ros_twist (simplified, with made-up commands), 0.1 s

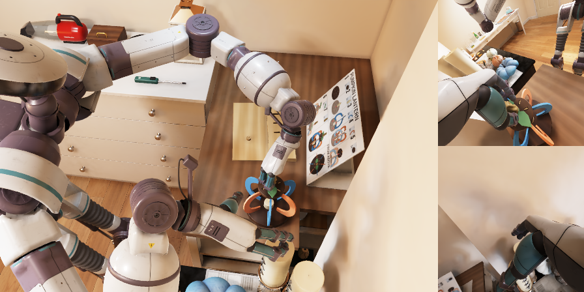R 635 -256 527, 53 53 -66, 69 -72 -2, 119, tips 21 -14 152, 30 130 154, 6 130 155. L 706 58 216, 4 8 -100, 47 88 9, 30, tips 21 -32 153, 34 -83 155, 9 -83 154. Base. Camera 574 -627 1253, -4 62 -79, 100 3 -3

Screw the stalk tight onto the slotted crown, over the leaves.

right_twist: {linear: {x: 0.000, y: 0.000, z: 0.000}, angular: {x: 0.00, y: 0.00, z: 0.00}}
right_gripper: {position: 0.119}
right_thumb: {thumb_x: 0.000, thumb_y: 0.000, thumb_z: 0.000}
right_index: {index_x: 0.000, index_y: 0.000, index_z: 0.000}
right_middle: {middle_x: 0.000, middle_y: 0.000, middle_z: 0.000}
left_twist: {linear: {x: 0.005, y: -0.002, z: 0.002}, angular: {x: -0.02, y: 0.05, z: 1.75}}
left_gripper: {position: 0.029}
left_thumb: {thumb_x: 0.000, thumb_y: 0.000, thumb_z: 0.000}
left_index: {index_x: 0.000, index_y: 0.000, index_z: 0.000}
left_middle: {middle_x: 0.000, middle_y: 0.000, middle_z: 0.000}
cmd_vel: {linear: {x: 0.000, y: 0.000}, angular: {z: 0.00}}
